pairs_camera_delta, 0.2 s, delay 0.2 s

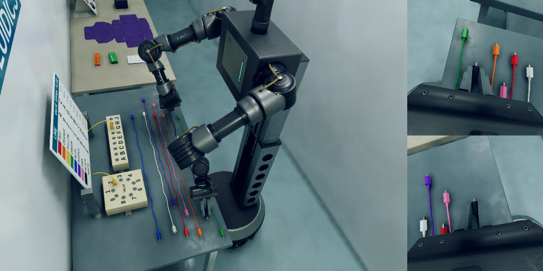R -211 -171 1684, -25 10 96, 95 -17 26, 14. L 10 333 1240, 10 98 18, -96 15 -24, 14. Base. Camera 1155, 8 -68 -73

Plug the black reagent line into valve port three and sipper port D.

R: position x=-39 y=-38 z=-95 rotation rx=-16.7 ry=+7.7 rz=+2.4 grip=-14 | L: position x=-50 y=-72 z=-68 rotation rx=+16.2 ry=-7.6 rz=+0.0 grip=-14 | base forward=+0 left=+0 turn_left=+0.0
